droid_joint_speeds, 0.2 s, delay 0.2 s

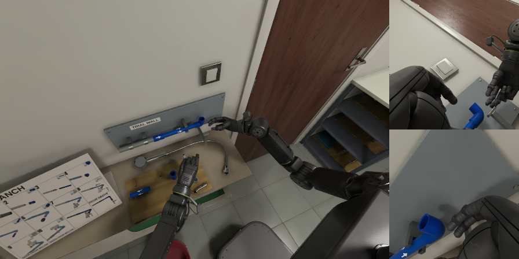R joints 25 13 -13 104 37 -54 91, 621 -76 184, 37 92 -10, 84 -38 -39, 36, tips 13 15 104, 20 64 105, 5 63 105, -8 33 55, -18 33 50. L joints 85 61 -113 114 -101 -31 168, 523 92 195, 58 -66 -48, -17 48 -86, 23, tips 13 -15 104, 12 -64 105, 6 -36 62, -9 -33 56, -18 -33 50. Torso joints 688. Base. Camera 271 270 826, 48 -34 -81, -60 -80 -2

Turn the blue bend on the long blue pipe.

[0.23, 0.05, -0.13, -0.22, 0.08, -0.15, 0.32, 0.55, 0.000, 0.000, 0.000, 0.000, 0.000, 0.000, 0.000, 0.000, 0.000, 0.000, 0.000, 0.000, 0.000, 0.000, 0.000, 0.00, 0.01, -0.01, 0.00, -0.01, -0.01, 0.01, 0.72, 0.000, 0.000, 0.000, 0.000, 0.000, 0.000, 0.000, 0.000, 0.000, 0.000, 0.000, 0.000, 0.000, 0.000, 0.000, 0.002, 0.000, 0.000, 0.00]
